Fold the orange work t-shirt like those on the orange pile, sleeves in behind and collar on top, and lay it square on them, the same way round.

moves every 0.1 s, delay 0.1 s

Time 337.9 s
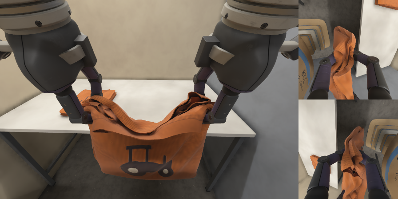C532 R525534294500594534502534406002t500492644i500510645e576476246 L474534294499594535498465594003t500509643i500489646e426476244 E500531

R498498499 B538542499
B542546499
B544548500
B545551500
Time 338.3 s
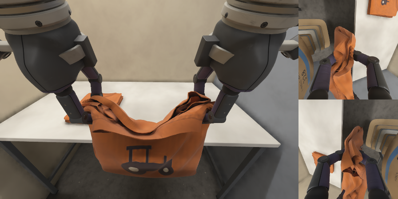C532 R525534294500594534502534406002t500492644i500510645e577476245 L474534294499594535498465594003t500509643i500489646e427476243 E500531

B547553499
B548554499
B549554499
B549555499
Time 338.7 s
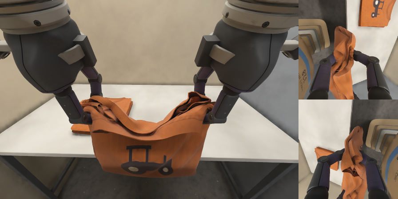C532 R525534294500594534502534406002t500492644i500510645e578476244 L474534293499594535498465594003t500509643i500489646e428476242 E500531

B549554499
B550555500
L499499500 B547552500
B545551499
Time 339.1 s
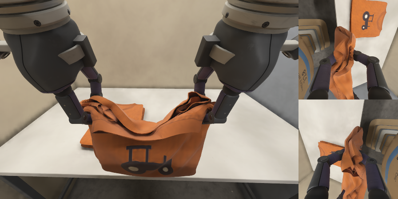C532 R525534294500594534502534406002t500492644i500510645e578476244 L474534293499594535498465594003t500509643i500489646e428475242 E500531

B544550499
B542546499
B539543500
B535539500
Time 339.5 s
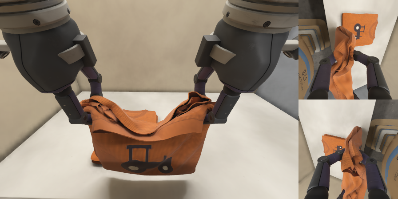C532 R525534294500594534502534406002t500492644i500510645e577476245 L474534293500594535498465594003t500509643i500489646e427475243 E500531

R502499497500500501500 B532536500
B528531499
B523526499
B519521500
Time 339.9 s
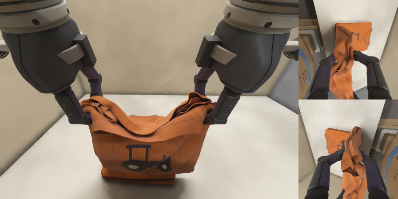C532 R525534294500594534502534406002t500492644i500510645e577476245 L474534293500594535498465594003t500509643i500489646e427475243 E500531

B514516500
B510511500
B505506500
hold
